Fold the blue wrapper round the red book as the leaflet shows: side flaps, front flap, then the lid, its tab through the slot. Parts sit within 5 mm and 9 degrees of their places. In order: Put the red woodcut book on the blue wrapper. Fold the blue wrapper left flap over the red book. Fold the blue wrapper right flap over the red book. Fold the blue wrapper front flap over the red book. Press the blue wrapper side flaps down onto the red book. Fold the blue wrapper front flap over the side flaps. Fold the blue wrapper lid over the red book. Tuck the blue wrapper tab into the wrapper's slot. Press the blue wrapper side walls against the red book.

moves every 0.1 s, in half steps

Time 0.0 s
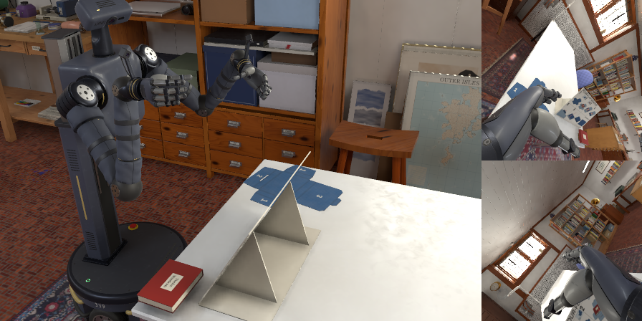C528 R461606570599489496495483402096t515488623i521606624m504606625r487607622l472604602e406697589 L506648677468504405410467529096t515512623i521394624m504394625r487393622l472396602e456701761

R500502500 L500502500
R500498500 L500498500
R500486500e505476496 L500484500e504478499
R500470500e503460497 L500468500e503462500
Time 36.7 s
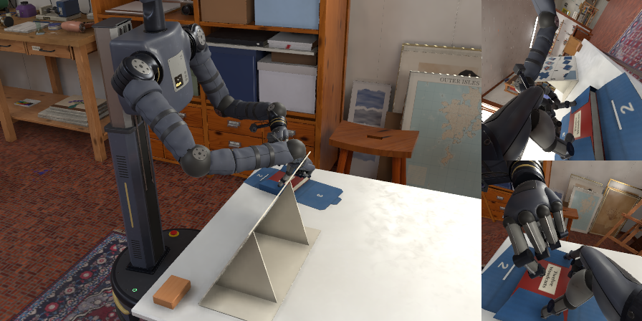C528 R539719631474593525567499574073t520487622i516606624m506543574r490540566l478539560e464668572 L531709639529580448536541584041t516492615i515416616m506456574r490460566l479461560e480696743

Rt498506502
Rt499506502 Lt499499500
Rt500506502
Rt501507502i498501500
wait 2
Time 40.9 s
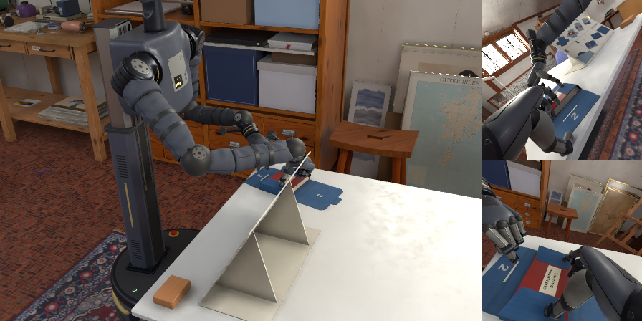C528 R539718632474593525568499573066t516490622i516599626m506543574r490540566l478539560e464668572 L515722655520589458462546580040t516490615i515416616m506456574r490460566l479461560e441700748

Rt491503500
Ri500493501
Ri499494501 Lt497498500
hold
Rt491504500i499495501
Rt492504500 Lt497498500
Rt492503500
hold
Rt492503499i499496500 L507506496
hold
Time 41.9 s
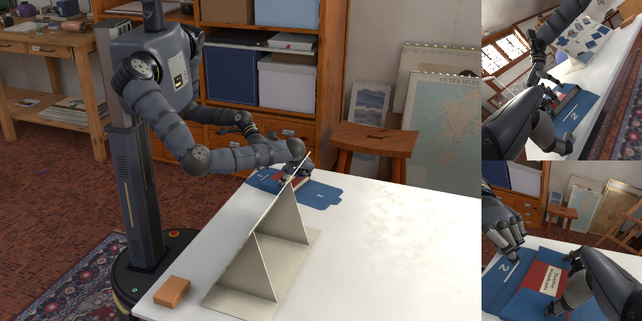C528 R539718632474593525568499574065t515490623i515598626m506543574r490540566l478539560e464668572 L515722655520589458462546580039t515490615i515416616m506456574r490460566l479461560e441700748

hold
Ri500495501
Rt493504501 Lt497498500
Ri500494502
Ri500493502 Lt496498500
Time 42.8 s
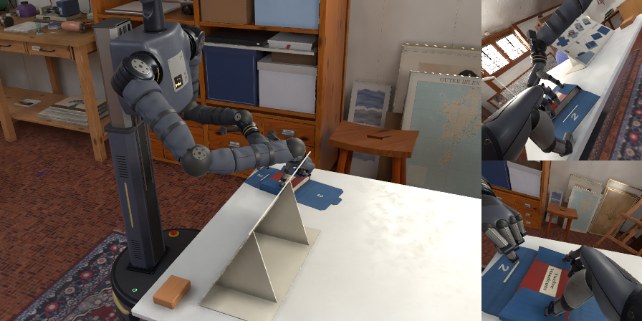C528 R539718632474593525568499574065t515490623i516598626m506543574r490540566l478539560e464668572 L515721655520589458462546580040t514491615i515416616m506456574r490460566l479461560e441700748

Ri500495501 L507484496
Rt493503500 L509482495t497498499
Ri500496501 L513482494
Rt494503500 L515482493
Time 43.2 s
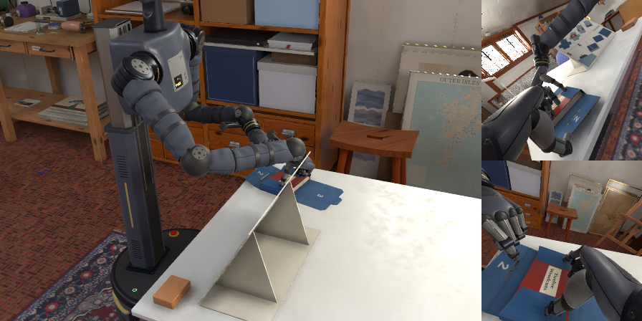C528 R539718632474593525568499574065t515490623i516598626m506543574r490540566l478539560e464668572 L515717654520589458462546580040t514491615i515416616m506456574r490460566l479461560e441700747

L516482491t498497499
Ri500497500 L518484487e527502498
Ri499498500 L521484485e535502501
L521490487t498496499e531502500
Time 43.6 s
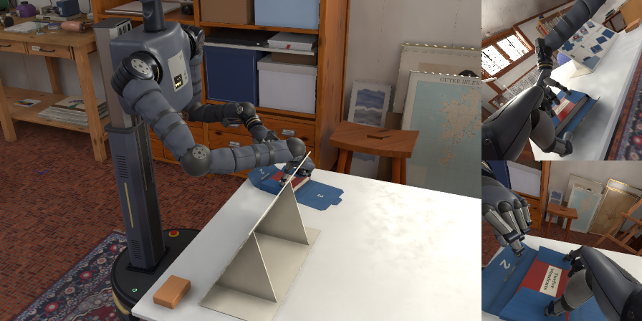C528 R539718632474593525568499574065t515491623i515599625m506543574r490540566l478539560e464668572 L518712652520589458462546580039t514490614i515416616m506456574r490460566l479461560e446701746

L513498491
Lt499498500
hold
Rt495502500i500497501
Lt500500501
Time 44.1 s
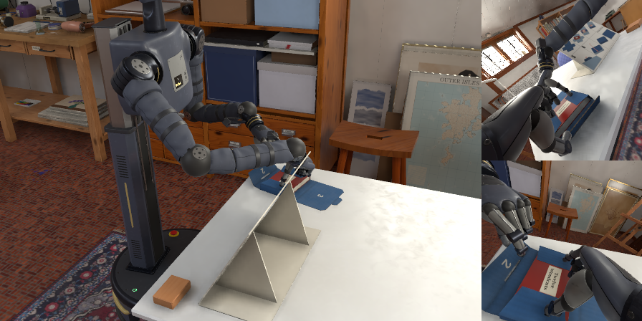C528 R539718632474593525568499574065t515491623i515599626m506543574r490540566l478539560e464668572 L519712652520588458462547580038t513489614i515416616m506456574r490460566l479461560e448701746

L498504501503510492500
L490506506510520481500t501500501
L484506512512524477500
Ri500498500 L482504513512526477500
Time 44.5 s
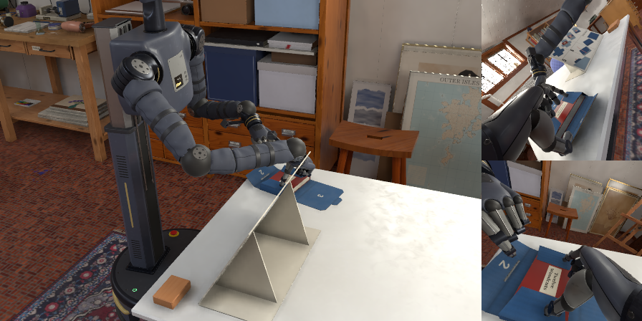C528 R539718632474593525568500574066t515491623i516599626m506543574r490540566l478539560e464668572 L517712653525588460477545586039t514490615i515416616m506456574r490460566l479461560e451699752

L482506513513528475500
Ri500499500 L482508513513528475500
L484508512512526477500t501501500
L484508512512526477500
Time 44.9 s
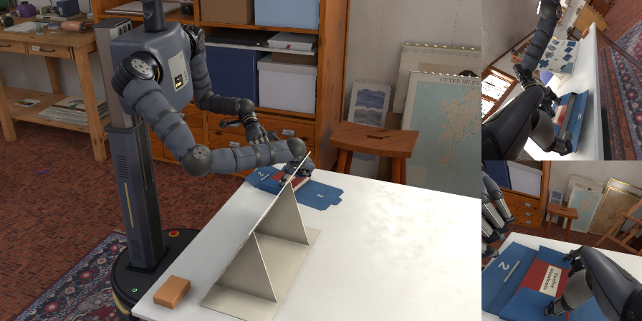C528 R539718632473593525568500574066t515491623i516600625m506543574r490540566l478539560e464668572 L512713657535586463507537593039t515490615i515416616m506456574r490460566l479461560e458695762

Ri499497501 L482510513513526475500
L484512511513526475500
Ri499496501 L485516510513526478500
Rt495502500 L485518510513526478500
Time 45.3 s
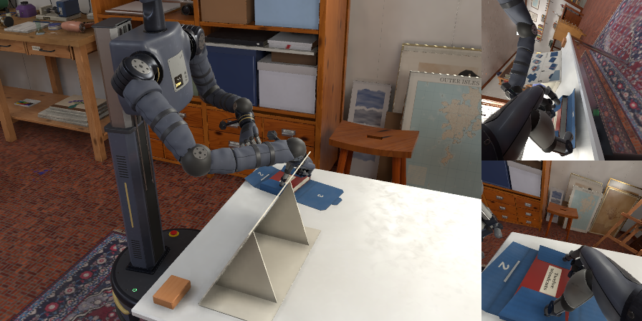C528 R539718632473593524567500574066t515490623i515600625m506543574r490540566l478539560e464668572 L509714659543583464528526592040t515490615i515416616m506456574r490460566l479461560e464690769

L489520509513526475500e520484517
Ri499497500 L491524508513526475500
L494526505513526478500
L498526501513524478500
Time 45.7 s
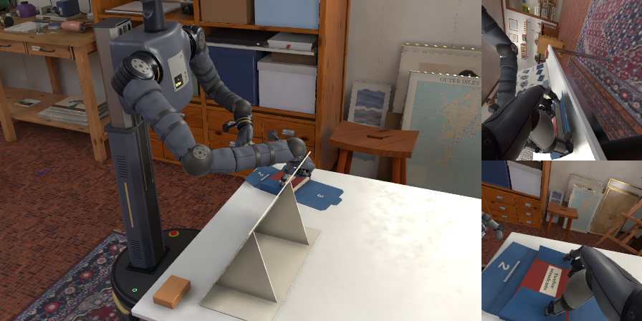C528 R539718632473593524567500574067t515490623i515600625m506543574r490540566l478539560e464668572 L506719661551577462552508585040t515490615i515416616m506456574r490460566l479461560e468687772

L502530499510520481500
Ri499496501 L505536496508514488500
Ri499495501 L515530490503508495500
L524518482
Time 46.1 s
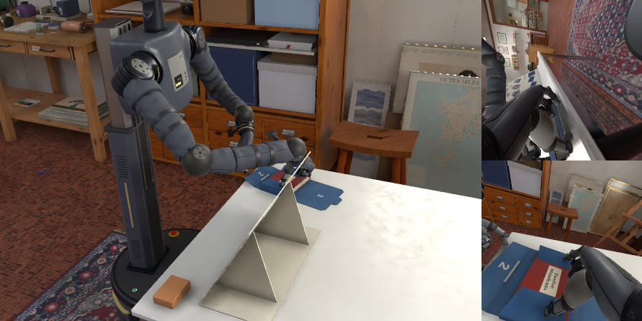C528 R539718632473593524567500574067t515490623i515600625m506543574r490540566l478539560e464668572 L508725660554574460560499580040t515490615i515416616m506456574r490460566l479461560e472686771

Ri500494502 L533510477
Rt496503500i500494502 L538506473
Ri500493502 L538504470
L536504472
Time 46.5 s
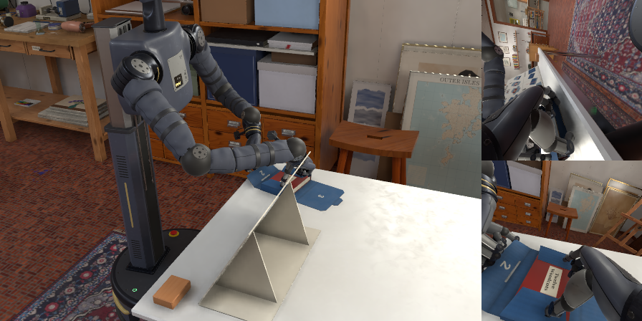C528 R539718631474593524568500574066t512490623i515598626m506543574r490540566l478539560e464667572 L515725655554574460559500580041t518492615i516416616m506456574r490460566l479461560e478688766

Ri500495501 L534504476t497499499
L531502478503500500500t496498499e516508476
Rt504503501i501498500 L531504481t495498499i498500500m500501501
Rt505502501i501499500 L531506481t495498499m500501502
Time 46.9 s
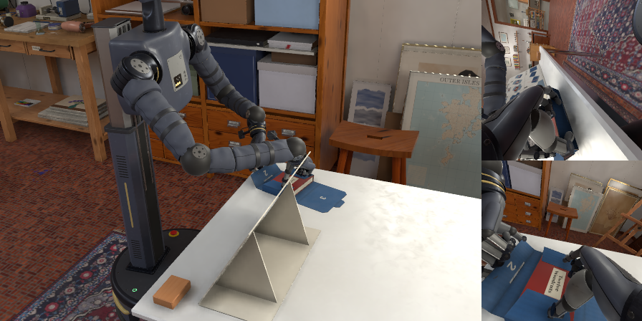C528 R539718631474594524567500574065t509490622i514598626m506543574r490540566l478539560e464667572 L519722651553574459560501580040t517491615i517416616m506456573r490460566l479461560e481689762

Rt506502501i501500500 L533506480
Rt507502501 L533504480503498497500t495498500
Rt507502501i502498501 L525500484511496491500t495498500
Rt507502501 L515496487521494482500
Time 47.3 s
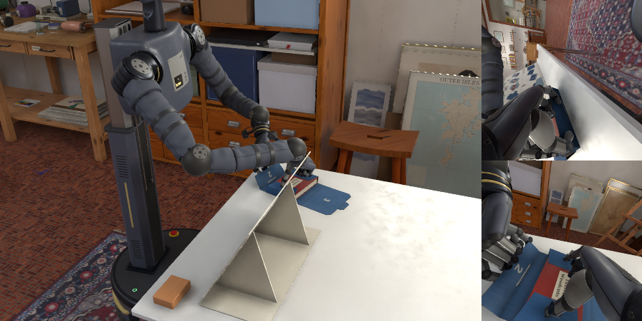C528 R539718631474594524567500574068t515489623i515600625m506543574r490540566l478539560e464667572 L522721649556575464560495580039t517490615i518415616m507457575r490460566l479461560e484689758

Ri502497501 L511494491526496472500m499500501
Rt504503500 L508492491528500468500t493498500i495502500
L508494491523506472500t491499499m499499501
L505498493517510480500m499499501
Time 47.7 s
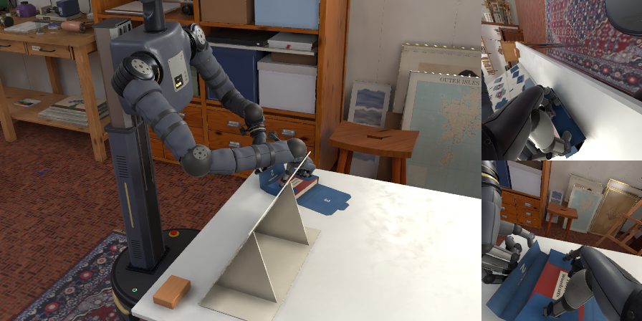C528 R539718631474593524567500574068t518489622i516601625m506543574r490540566l478539560e464668572 L524719648569568474558470576037t512489614i514416616m506457575r490460566l479461560e486691752

L503498497511512482500t497500500i501500500m500499499
Rt501503501 L503498497510514484500t499501500m500500499
Rt499504501 L505500496506520492500t500501500
Rt499504501 L509504495501528502500t501501500
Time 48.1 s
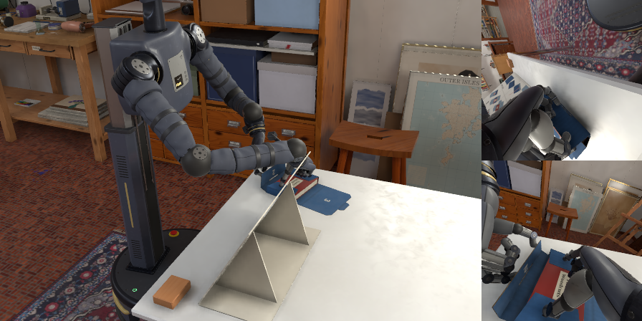C528 R539718631474593524567499574068t518489622i516601625m506543574r490540566l478539560e464668572 L524718647572563470563461567038t512489614i515416616m506456574r490460566l479461560e490689751

Rt498504501i500496501 L510510497496528511500
L510512499493524516500t502501501
Rt498503501 L508512501493518522500
Rt497503500i500495501 L508514501491510526500t502501501
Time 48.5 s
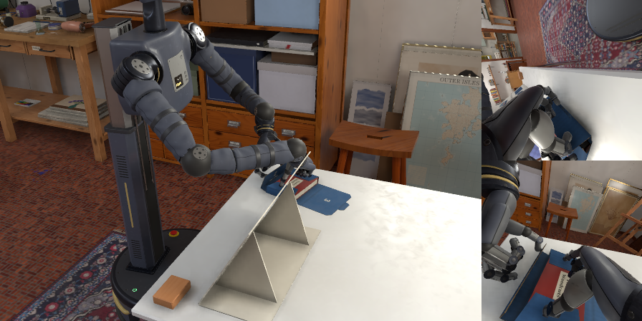C528 R539718631474593524567500574068t517489623i516601625m506543574r490540566l478539560e464668572 L525720646558568456577471556039t513490615i515416616m506457574r490460566l479461560e496684754

L508516501491504523500t502500500
Rt497504500 L504518502490502519500
R496510501t496504501i500495501 L503514500
R496500501t496505501 L503510500498500504500
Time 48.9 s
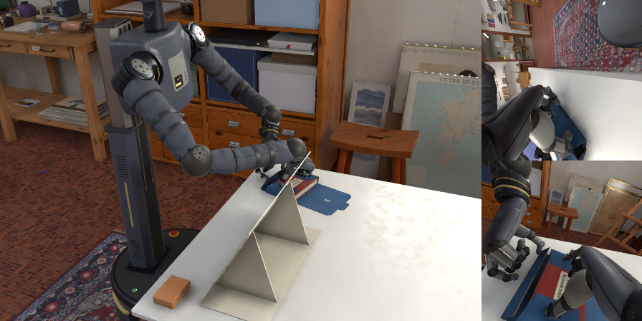C528 R539718631473593524567500574067t515490622i515600625m506543574r490540566l478539560e464668572 L525722646548572450582485556038t515490615i515416616m506457574r490460566l479461560e496683755

R496498501t497504501i500494501 L502506499500500503500
Ri500496501
R500500500 Lt501501501
Rt500499500
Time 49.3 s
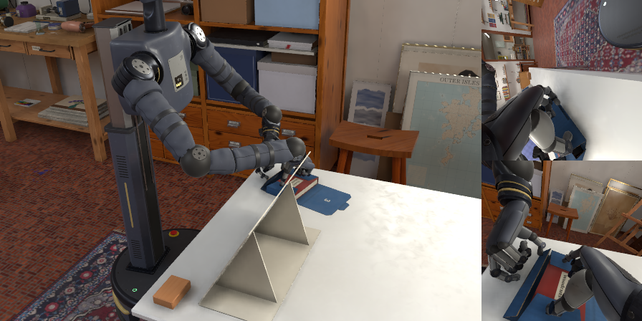C528 R538717631473593525567500574062t513493623i515596626m506543574r490540566l478539560e464668571 L525722646547573450582486556038t515490615i515416616m506457574r490460566l479461560e496683755

Rt501499499
Rt501500500 Lt501501500
Rt501500500
R500486500t501500500i501500500
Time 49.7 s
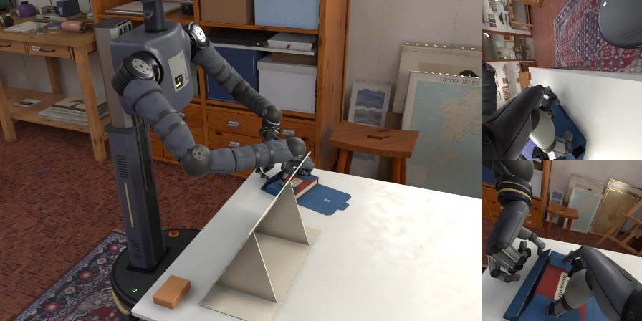C528 R538717631473593525567500574062t514492623i515595626m506543574r490540566l478539560e464667571 L525722646547573450582486556039t515490615i515416616m506457574r490460566l479461560e496683754

R500466500i500501500 Lt501501500
R502472499t501498500i500505499
R502490499t500497501i499509498
Rt500497500i500508498
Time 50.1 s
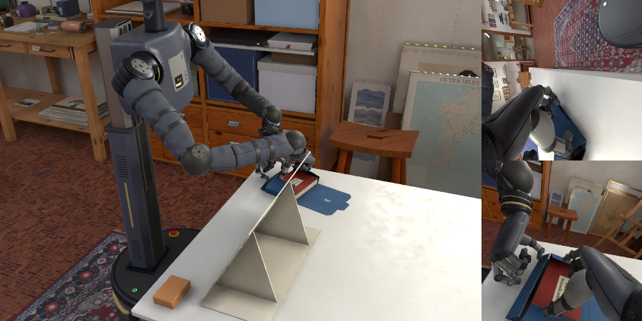C528 R538712631473593525567500574069t515489623i515602625m506543574r490540566l478539560e464666570 L525722646547573450582486556039t515490615i515416616m506457574r490460566l479461560e496683754

Rt500498500 Lt501501500
R500504500
Rt500499500
hold
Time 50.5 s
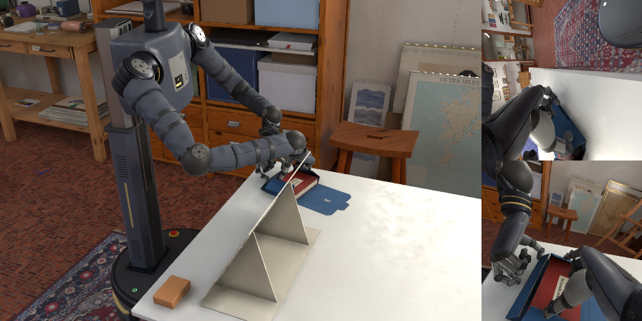C528 R538712631473593525567500574072t515487623i516605624m506543574r490540566l478539560e464666570 L525722646547573450582486556039t516490615i515416616m506457574r490460566l479461560e496683754

hold
Lt500501501
hold
R510500494500498503500 L500502500500494500500
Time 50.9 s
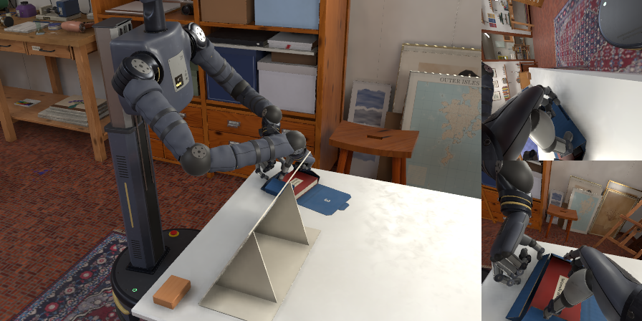C528 R538712631473593525567500574072t515488623i516605624m506543574r490540566l478539560e464666570 L525722646547573451581486556039t515490615i515416616m506457574r490460566l479461560e496683754

R522494486498498504500t499500500 L496502501502486499500
R533494483497498505500 L494504502502480496500e477514504
R534498481492496507500 L491502502500480497500t500501500
R524504485491494508500 L490504503498478501500
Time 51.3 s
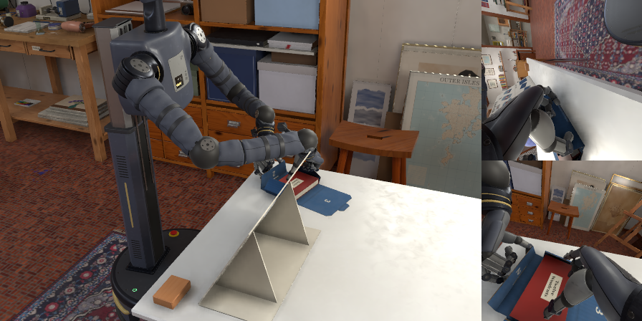C528 R545710627468593520565506576072t515488623i516605624m506543574r490540566l478539560e470662574 L524722647555572458572484567040t516491615i515416616m506457574r490460566l479461560e492686755

R511508491488494510500t501500500 L491506508495474507500
R499514493488494510500 L492510507489478512500t499499500
R495516491488494508500 L497512505486488515500
R494518490491496505500 L500512503489496512500
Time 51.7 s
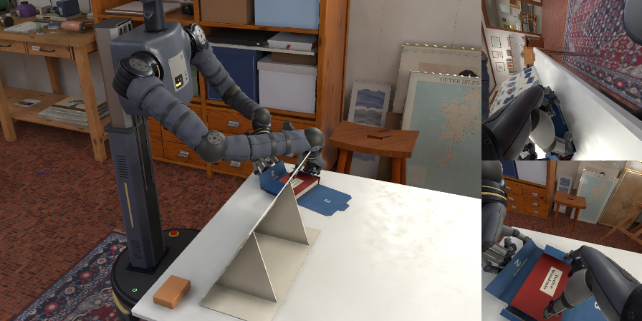C528 R545713625461591512561516578072t516488623i516605624m506543574r490540566l478539560e475660577 L523724648554574461564494577039t515491615i515416616m506457574r490460566l479461560e486688758

R492518488 L504510499492500507500
R492518491503502497500i499501500 L504508499494500502500
R493514492508504493500 L502504499
L500504500500500500500
